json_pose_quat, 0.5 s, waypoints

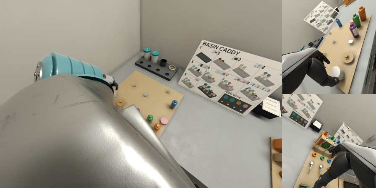R 461 -371 201, 1 0 -100, 100 0 1, 96, tips 15 -12 123, 21 106 124, 4 106 125. L 148 448 77, 0 0 -100, -98 18 0, 35, tips 16 -12 124, 15 -81 126, 6 -43 74. Base. Camera 106 59 539, 32 47 -82, 83 -56 0
{"right": {"position": [0.461, -0.371, 0.201], "rotation": [0.005, 0.707, 0.708, 0.002], "gripper": 0.096, "thumb": [0.015, -0.012, 0.123], "index": [0.021, 0.106, 0.124], "middle": [0.004, 0.106, 0.125]}, "left": {"position": [0.148, 0.448, 0.077], "rotation": [0.001, -0.641, 0.768, -0.001], "gripper": 0.035, "thumb": [0.016, -0.012, 0.124], "index": [0.015, -0.081, 0.126], "middle": [0.006, -0.043, 0.074]}, "base": [0.000, 0.000, 0.000]}

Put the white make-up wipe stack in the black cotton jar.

{"right": {"position": [0.461, -0.371, 0.202]}, "left": {"position": [0.148, 0.448, 0.049], "rotation": [0.000, -0.641, 0.768, 0.004], "gripper": 0.029, "thumb": [0.015, -0.017, 0.124], "index": [0.015, -0.076, 0.125]}}
